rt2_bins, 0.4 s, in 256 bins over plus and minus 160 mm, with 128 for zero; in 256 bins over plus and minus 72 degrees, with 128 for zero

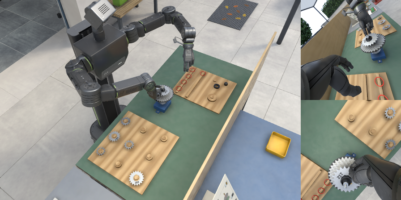R 450 73 173, -5 87 -49, 3 -49 -87, 0, tips 18 54 94, 17 60 105, 2 60 108, -8 27 57, -17 28 51. L 454 297 212, -1 1 -100, -67 74 1, 49, tips 13 -8 104, 20 -70 105, 5 -70 105, -8 -34 55, -18 -33 49. Base. Camera 1067 -626 1259, -45 44 -78, 74 67 -4

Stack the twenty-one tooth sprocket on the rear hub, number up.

0 128 128 128 125 127 128 254 128 128 128 128 128 128 128 128 128 128 128 128 128 128 128 128 128 128 128 128 128 100 128 128 128 128 128 128 128 128 128 128 128 128 128 128 128 128 128 128
